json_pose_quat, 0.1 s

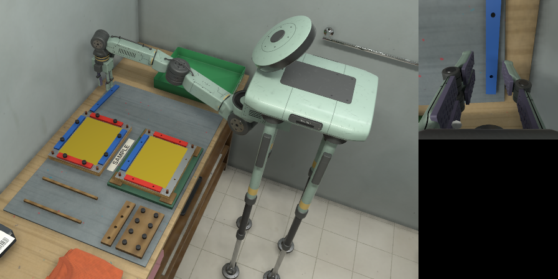R 921 -23 107, 0 0 -100, 100 -7 0, 37. Base. Camera 12 1355 1457, 18 -67 -72, -93 -35 10
{"arm": {"position": [0.921, -0.023, 0.107], "rotation": [0.001, -0.730, -0.683, 0.000], "gripper": 0.037}, "base": [0.000, 0.000, 0.000]}

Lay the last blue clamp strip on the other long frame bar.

{"arm": {"position": [0.920, -0.021, 0.108], "rotation": [0.000, -0.730, -0.683, 0.000]}, "base": [0.006, -0.011, 0.000]}
